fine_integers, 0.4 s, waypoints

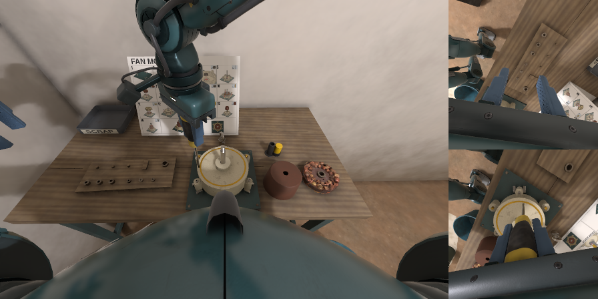R 363 71 236, 1 1 -100, 71 70 2, 29. L 311 389 296, 0 0 -100, 94 34 0, 44. Base. Head 0 50. Camera 106 0 492, 64 0 -77, 0 -100 0
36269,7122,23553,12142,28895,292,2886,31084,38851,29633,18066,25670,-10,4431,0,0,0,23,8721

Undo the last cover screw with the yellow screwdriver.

34908,7908,23076,20305,24068,63,37,31036,38889,29610,18062,25666,-12,4431,9,-36,-4,54,8719
